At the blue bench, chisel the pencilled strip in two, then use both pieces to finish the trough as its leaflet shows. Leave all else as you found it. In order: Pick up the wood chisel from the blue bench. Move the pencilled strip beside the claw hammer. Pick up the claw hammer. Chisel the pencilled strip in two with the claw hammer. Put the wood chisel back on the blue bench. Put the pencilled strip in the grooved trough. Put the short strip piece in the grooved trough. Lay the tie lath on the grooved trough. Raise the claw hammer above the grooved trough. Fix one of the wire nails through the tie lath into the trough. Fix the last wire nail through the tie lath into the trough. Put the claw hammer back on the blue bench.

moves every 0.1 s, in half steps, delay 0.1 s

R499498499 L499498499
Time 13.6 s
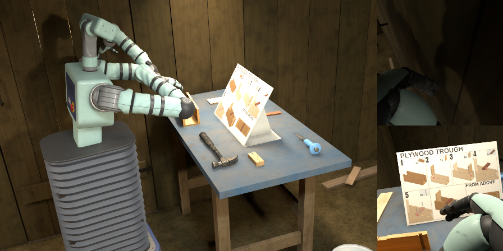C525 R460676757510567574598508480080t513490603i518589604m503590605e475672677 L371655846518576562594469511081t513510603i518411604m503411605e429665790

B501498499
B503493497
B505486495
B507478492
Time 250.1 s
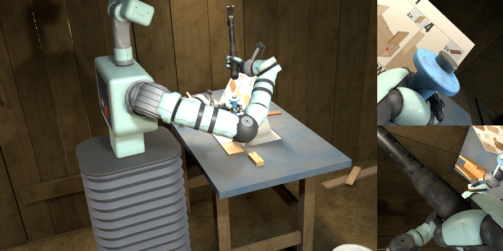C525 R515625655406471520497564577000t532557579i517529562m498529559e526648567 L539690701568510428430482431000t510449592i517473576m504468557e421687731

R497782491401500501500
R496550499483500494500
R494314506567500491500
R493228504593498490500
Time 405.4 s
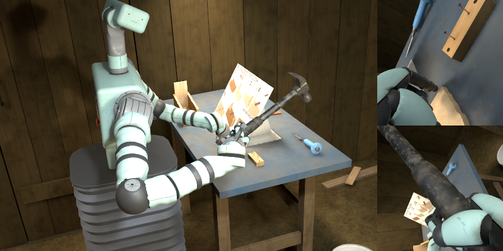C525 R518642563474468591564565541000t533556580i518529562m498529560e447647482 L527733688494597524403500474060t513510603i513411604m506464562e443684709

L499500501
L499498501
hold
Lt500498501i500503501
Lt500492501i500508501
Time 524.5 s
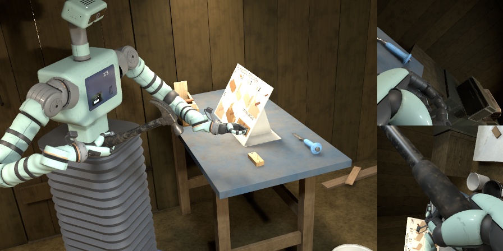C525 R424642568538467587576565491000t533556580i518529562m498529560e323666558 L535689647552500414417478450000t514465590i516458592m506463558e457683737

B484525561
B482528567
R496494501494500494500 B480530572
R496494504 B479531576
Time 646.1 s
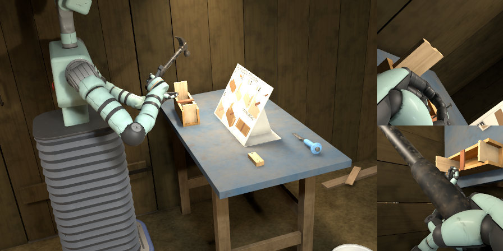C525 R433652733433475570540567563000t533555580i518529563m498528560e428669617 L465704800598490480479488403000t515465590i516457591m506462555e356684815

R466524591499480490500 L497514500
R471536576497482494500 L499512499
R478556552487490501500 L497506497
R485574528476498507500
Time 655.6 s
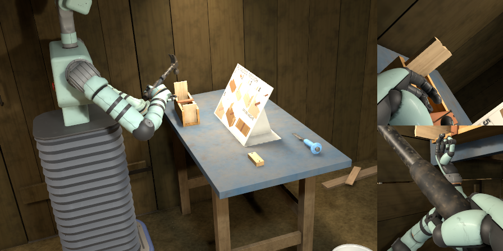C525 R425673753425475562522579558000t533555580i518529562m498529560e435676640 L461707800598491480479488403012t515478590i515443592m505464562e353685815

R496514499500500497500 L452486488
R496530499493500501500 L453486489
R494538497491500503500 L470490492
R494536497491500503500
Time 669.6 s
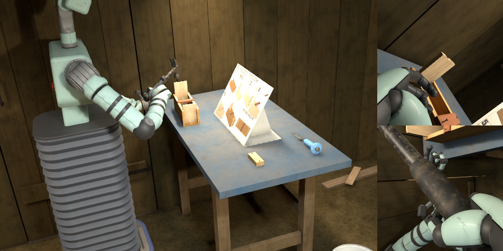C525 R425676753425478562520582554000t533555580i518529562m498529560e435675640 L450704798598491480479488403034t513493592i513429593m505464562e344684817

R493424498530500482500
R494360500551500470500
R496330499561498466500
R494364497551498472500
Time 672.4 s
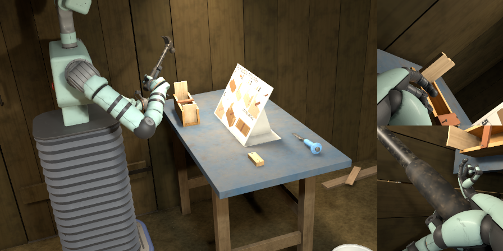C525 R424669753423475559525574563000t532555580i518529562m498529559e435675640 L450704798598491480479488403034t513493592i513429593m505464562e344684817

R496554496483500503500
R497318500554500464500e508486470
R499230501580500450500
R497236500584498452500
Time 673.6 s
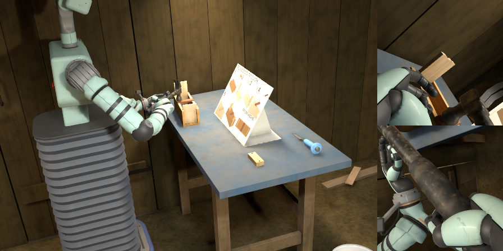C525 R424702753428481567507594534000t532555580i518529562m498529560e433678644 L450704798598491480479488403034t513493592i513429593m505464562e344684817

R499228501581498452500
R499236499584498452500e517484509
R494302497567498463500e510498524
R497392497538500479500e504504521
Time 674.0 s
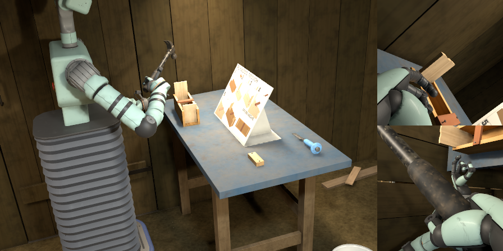C525 R424656753422474556530564571000t533555580i518529563m498529560e438673641 L450704798598491480479488403034t513493592i513429593m505464562e344684817

R500572500484502510500e483518488
R499740499433502537500
R497816494407502551500
R496782493413502545500
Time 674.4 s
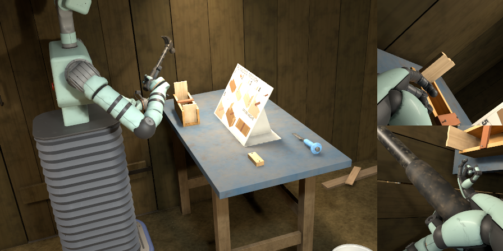C525 R424670753423475559525573563000t532555580i518529562m498529559e435675640 L450704798598491480479488403034t513493592i513429593m505464562e344684817

R496552496483500503500
R497316500554500464500
R499230501579498452500e517476480
R497238500583498450500e515486510
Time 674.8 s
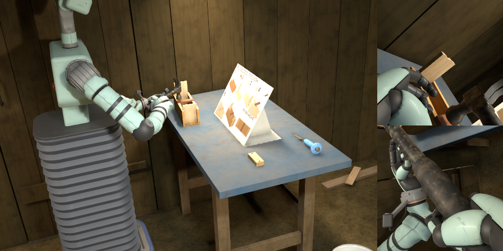C525 R424685753427478564516586548000t534555580i519530563m499528561e435676640 L450705798598491480479488403034t513493592i513429593m505464562e344684817

R494302497567498463500e514494523
R497390497541498479500e507500518
R499570499486500511500e483516488
R499740499432502539500
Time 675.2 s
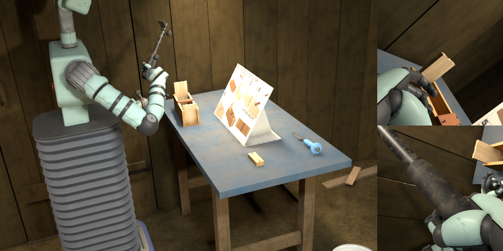C525 R424644753419473552534551579000t532555580i518529562m498529560e439672643 L450704798598490480479488403034t513493592i513429593m505464562e344684817

R497816494406502550500
R497782491413502543500
R496554496483500503500
R496336499549500467500e506486472
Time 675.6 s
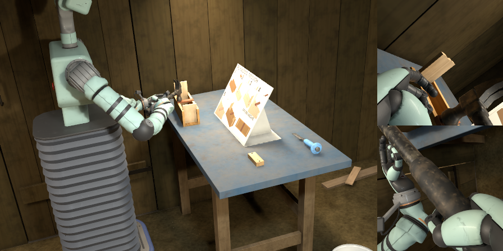C525 R424702753428481567507594534000t532555580i518529562m498530560e434678644 L450704798598491480479488403034t513493592i513429593m505464562e344684817

R496336499547500468500e506486477
R496426499e502496493
R496484496510498493500e497504500
R500496500506498497500e497504500
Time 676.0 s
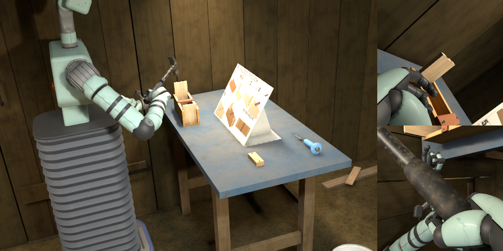C525 R424678753425478563522581554000t532555580i518529562m498529560e435675640 L450704798598490480479488403034t513493592i513429593m505464562e344684817

R500494500e496504501
Re496504499
hold
R496480499511500492500
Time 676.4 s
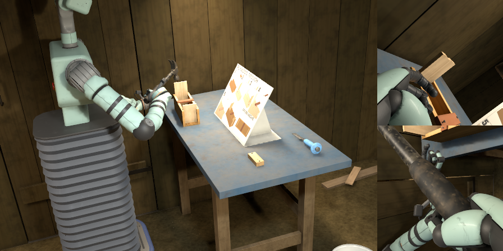C525 R424679753425477562520582554000t533555580i518529563m498529560e435675640 L450705798598491480479488403034t513493592i513429593m505464562e344684817

R497420500530500482500
R499356501550500471500
R499326501561500466500
R496358499553498471500
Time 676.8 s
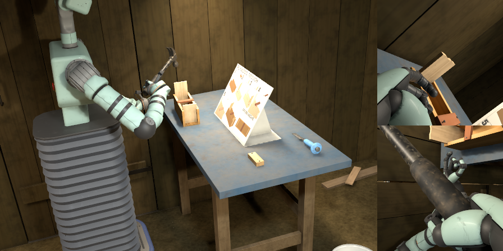C525 R424663753423475558527570566000t533555580i518529563m498529560e437673640 L450704798598491480479488403034t513493592i513429593m505464562e344684817

R496536499496500501500
R499730499436502534500
R499820496406502552500
R496786493412502544500e480530539
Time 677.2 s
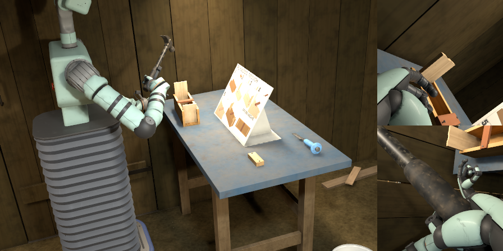C525 R424670753423475559525573563000t532555580i518529562m498529559e435675640 L450704798598491480479488403034t513493592i513429593m505464562e344684817

R496554496483500503500e493508507
R496320499554500464500
R497234500579500452500
R496240499581498452500
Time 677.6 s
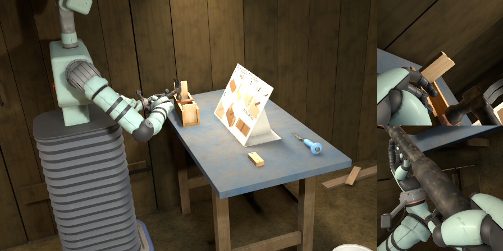C525 R424686753426478564517586549000t534555579i519530563m499528561e434676641 L450705798598491480479488403034t513493592i513429593m505464562e344684817

R494304497567498463500
R499392499541498479500
R501572499486500511500
R500742497432502539500e461536480
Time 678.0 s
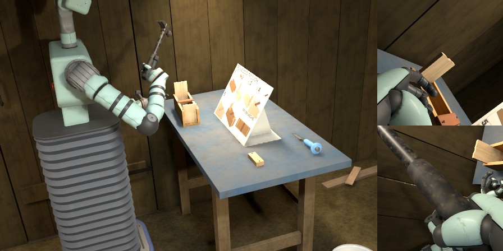C525 R424645753419473552534551579000t532555580i518529562m498529560e439671643 L450704798598491480479488403034t513493592i513429593m505464562e344684817

R497818494404502551500
R494782494412502544500
R494552497483500503500
R497318500554500464500
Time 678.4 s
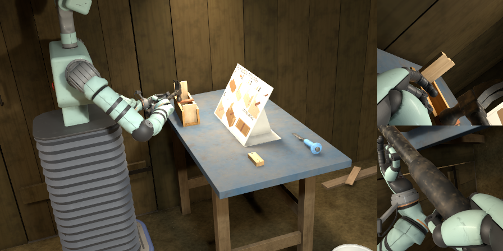C525 R424703753428481567507594534000t532555580i518529562m498529560e433678644 L450704798598491480479488403034t513493592i513429593m505464562e344684817

R497230500579498452500
R496238499583498450500e515486507
R494304497567498463500e507500524
R499392499541498479500e504502521
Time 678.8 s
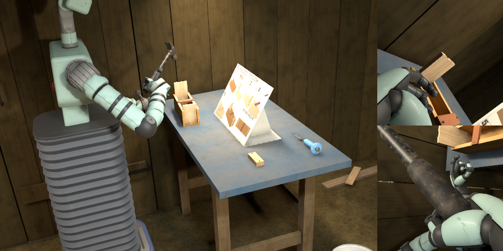C525 R424658753422475557530565570000t533555580i518529563m498529560e437673641 L450704798598491480479488403034t513493592i513429593m505464562e344684817

R500572500486500511500e482516490
R499742499432502539500
R497818494404502551500
R497782491412502544500
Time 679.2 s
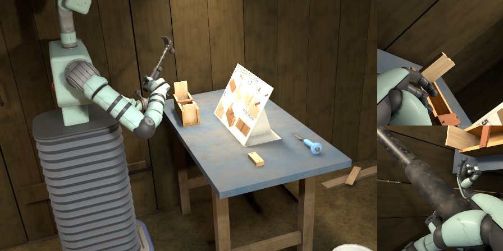C525 R424671753423475559525573563000t532555580i518529562m498529559e435675640 L450704798598491480479488403034t513493592i513429593m505464562e344684817

R496552496483500503500
R496320501554500464500e506486469
R496232501580500453500e516480476
R497238500584498452500e520482506
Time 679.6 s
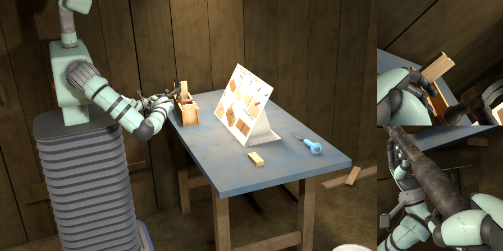C525 R424687753426478564516586548000t534555580i519530563m499528561e434676641 L450705798598491480479488403034t513493592i513429593m505464562e344684817

R494302497567498463500
R497388497540498478500
R501570499484500510500
R499742499432502539500
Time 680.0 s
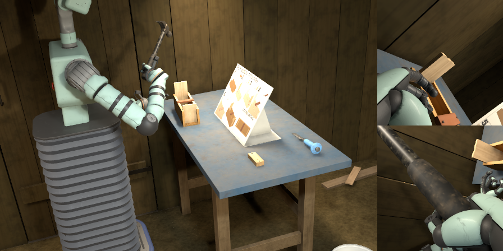C525 R424645753419473552534551579000t532555580i518529563m498529560e439672643 L450704798598490480479488403034t513493592i513429593m505464562e344684817

R497818494406502550500
R496782493413502543500
R496552496483502503500
R497318500553500465500e506486469
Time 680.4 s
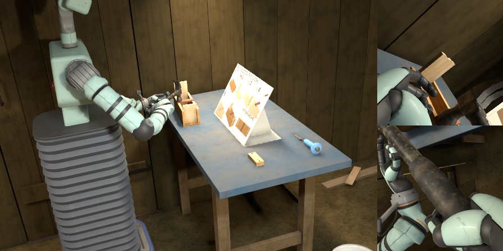C525 R424703753428481567508594535000t532556580i518529562m498530560e434678644 L450704798598491480479488403034t513493592i513429593m505464562e344684817

R496230501580498453500e514480478
R497238500584498452500
R494302497567498463500
R497390497540498478500
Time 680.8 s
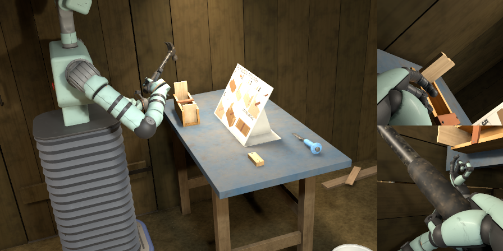C525 R424658753422474557529565570000t533555580i518529562m498529560e437673641 L450704798598490480479488403034t513493592i513429593m505464562e344684817

R500570497486500508500
R499740499432502539500
R497816494404504551500
R496782493413502543500
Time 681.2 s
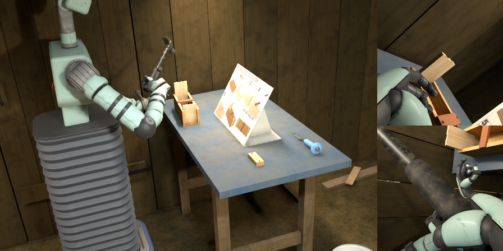C525 R424671753423475559525574563000t532555580i518529562m498529559e436675640 L450704798598491480479488403034t513493592i513429593m505464562e344684817

R496552496484500501500e494508508
R494336500549500467500
R496336499546498470500
R497428497524498482500
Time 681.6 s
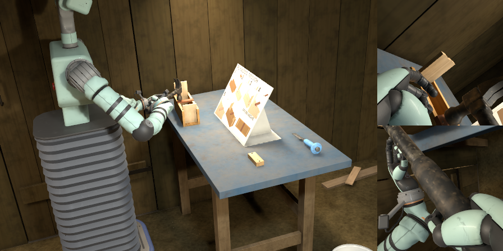C525 R424688753427479564516587547000t534556579i518529563m499528561e434676641 L450705798598491480479488403034t513493592i513429593m505464562e344684817

hold
hold
R516484502501514501500
R528478503494526506500
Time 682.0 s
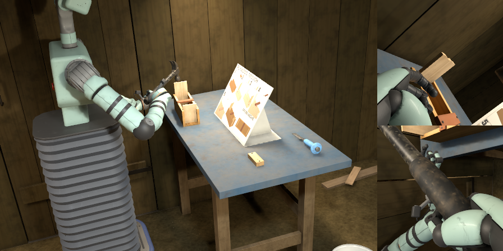C525 R424680753425478562520582554000t533556580i518529562m498529560e435675640 L450704798598491480479488403034t513493592i513429593m505464562e344684817

R533476502491530506500
R534476501491532506500
R533476502491532506500
R533476502491530508500
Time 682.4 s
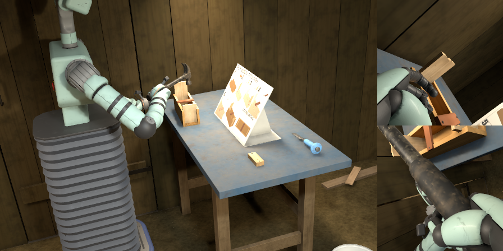C525 R432676754442479579523589540000t533556580i518529562m498529560e437672637 L450704798598491480479488403034t513493592i513429593m505464562e344684817

R533476502491530508500
R531478500490530507500
R530478499489530508500
R530478499489530508500
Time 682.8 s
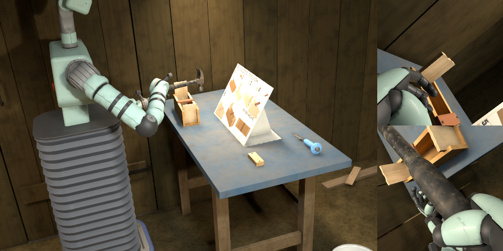C525 R441672755464483592520595525000t533556580i518529562m498528560e439670637 L450704798598491480479488403034t513493592i513429593m505464562e344684817

R530480499489528508500
R528480498489528508500 L496494496
R528482495487528510500 L490482484
R528482495486528511500 L485470473
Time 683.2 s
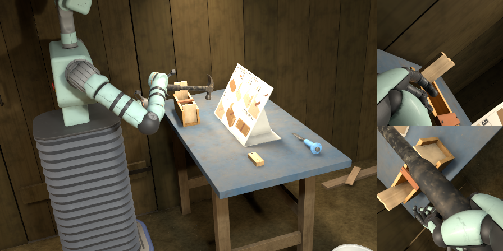C525 R449669755486491599511599511000t533556580i518529562m498528560e441669639 L450704798598491480479488403034t513493592i513429593m505464562e343684817

R527482493486526511500 L481464469
R526482492486526511500 L479464467
R526484492486526511500 L482464467
R524486490483526511500 L482464467
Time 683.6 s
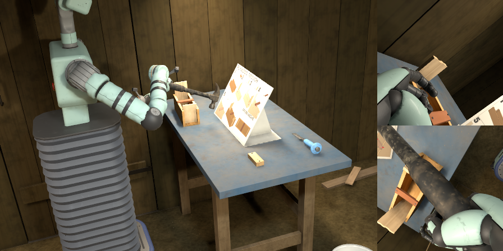C525 R456667753507502600496600499000t533556580i518529562m498528560e444665642 L447698792598491480479488403034t513493592i513429593m505464562e340685815

R523486489481524512500 L482464467
R523486489481524512500 L482464467
R523488486481524512500 L482464467
R520488483480524514500 L482464467
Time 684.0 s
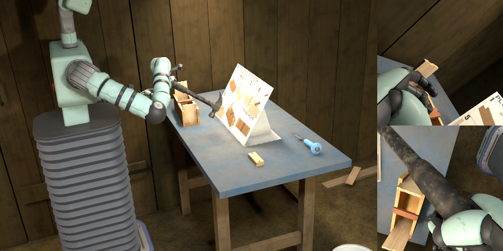C525 R462665751524516596480597489000t533556580i518529562m498528560e448660646 L443691785598491480479488403034t513493592i513429593m505464562e338687812

R519490482479524515500 L481464469
R519492479479522515500 L481464466
R517494478479522515500 L481462466
R516494476477520517500 L482464467
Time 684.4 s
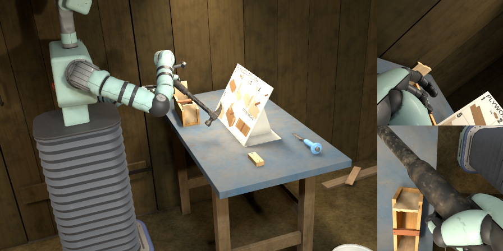C525 R467665747536534587461590481000t533556580i518529562m498528559e452654648 L439683778598491480479488403034t513493592i513429593m505464562e335690808

R515496475476520515500 L482464467
R513498470474520517500 L482464467
R510500468474520517500 L481464469
R509502466471520517500 L481466471
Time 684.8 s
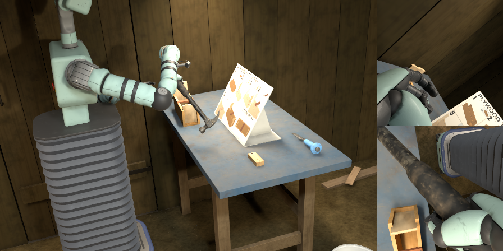C525 R471666741541552575444579476000t533555580i518529563m498528559e454648649 L436676771598491480479488403034t513493592i513429593m505464562e334693801

R506504463471518517500 L488478481
R505506459470518518500
R501510455469518517500
R498512452469516517500
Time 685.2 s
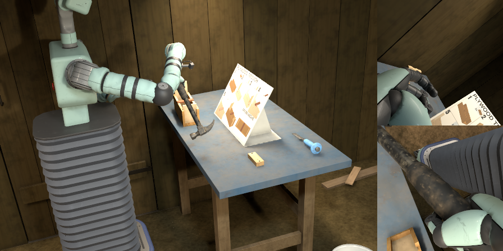C525 R474669732541570558428564473000t533555580i518529563m498528559e456643649 L433671767598491480479488403034t513493592i513429593m505464562e333694797

R495516449466516516500
R491520445463514516500
R488522439463512516500
R484526435463512516500
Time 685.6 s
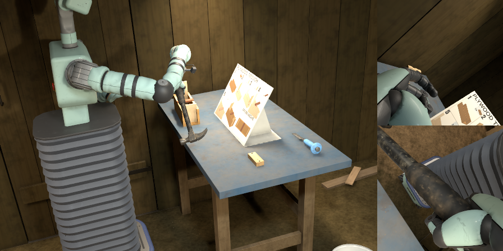C525 R473674721536585538417548471000t533555580i518529563m498528559e457639646 L433672767598491480479488403034t513493592i513429593m505464562e333694797

R481532429462512515500e500492492
R476536423459510515500
R470540420457508514500
R469538425459506512500
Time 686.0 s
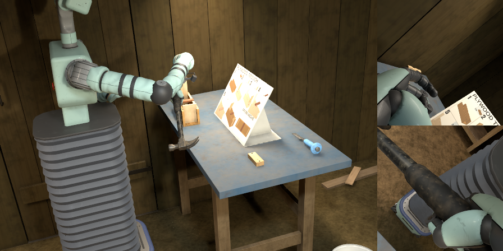C525 R470682705527595515410531470000t532555580i518529563m498528558e455638640 L434672767598491480479488403034t513493592i513429593m505464562e333694797

R478520454472502508500
R490504484
hold
hold
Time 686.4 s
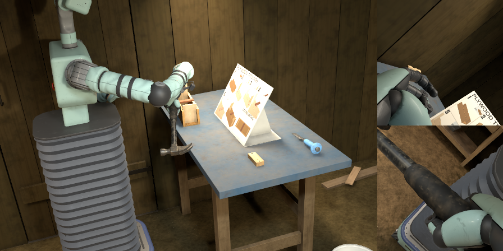C525 R466688693522598500407521468000t532555580i517529563m498528558e454638636 L433672766598491480479488403034t513493592i513429593m505464562e333694797

R496492501487500501500
R496492501486500503500
hold
R494494500490500501500 L496498501
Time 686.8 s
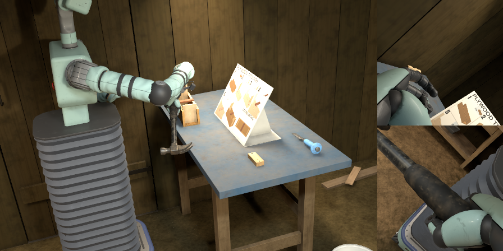C525 R466688694521598498407519468000t532555580i517529563m498528558e455637637 L434672767598491480479488403034t513493592i513429593m505464562e333694797

R494494500490500501500
R496494501490500501500
hold
hold
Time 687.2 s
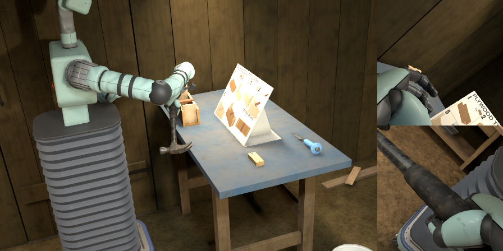C525 R465689694520598497407518468000t532555580i517529563m498528558e455637638 L433672767598491480479488403034t513493592i513429593m505464562e333694797

B502498504
B507493517
R499494499490500501500 B513485533
B520479548
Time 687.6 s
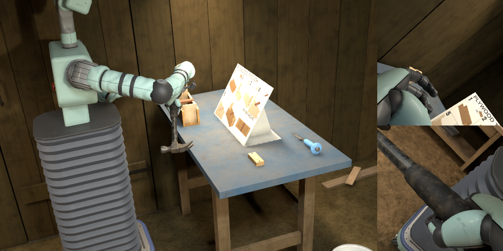C525 R467688696520598497408518466000t532555580i517529563m498528558e458637639 L433671768598490482481488402034t513493592i513429593m505464562e333694796

B525475558
B527472563
B527472563
B524475558
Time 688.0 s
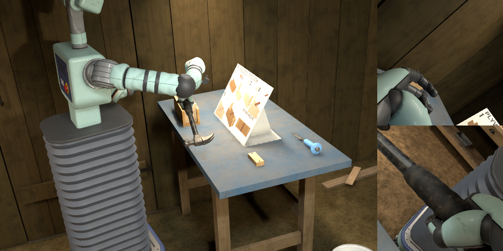C525 R482689707520598500415517451000t532555580i517529563m498528558e482637651 L437672773600491499498488401034t513493592i513429593m505464562e332694784

B519480547
B513486531
B506494514
hold
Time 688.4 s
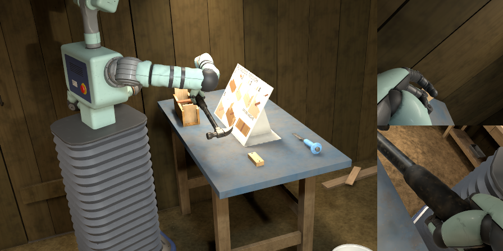C525 R493689719519598502423517439000t532555580i517529563m498528558e501637664 L439672778599491513512488401034t513493592i513429593m505464562e332694774

hold
hold
hold
hold
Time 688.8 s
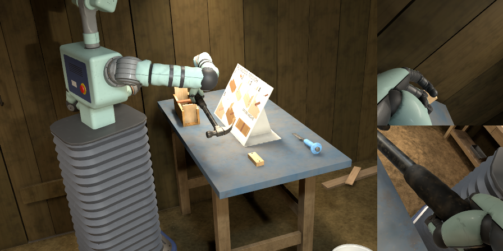C525 R492688720520598502423517438000t532555580i517529563m498528558e501637664 L437671778599490514512488401034t513493592i513429593m505464562e333694774

hold
hold
hold
R500526500489502497500
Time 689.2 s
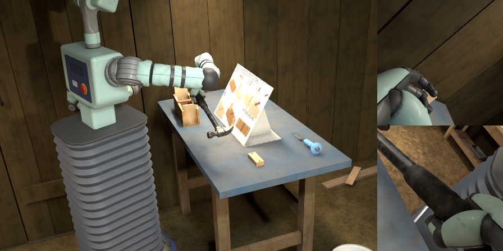C525 R493689720519598502423517439000t532555580i517529563m498528558e501637664 L438672778599491514513488401034t513493592i513429593m505464562e333694774

R508562503486502497500
R510574504486502497500
R511574503486504494500
R508574503486504494500
